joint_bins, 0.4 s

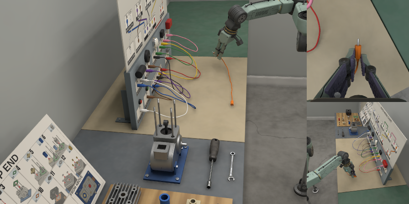R joints 93 96 -81 133 79 -84 70, 623 -195 67, 35 -19 -92, -47 -88 0, 11. Torso joints 611. Base. Camera 513 1501 812, 24 -82 -52, -97 -23 -8

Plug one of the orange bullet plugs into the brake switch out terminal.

113 112 117 96 110 171 48 0 128 128 128 128
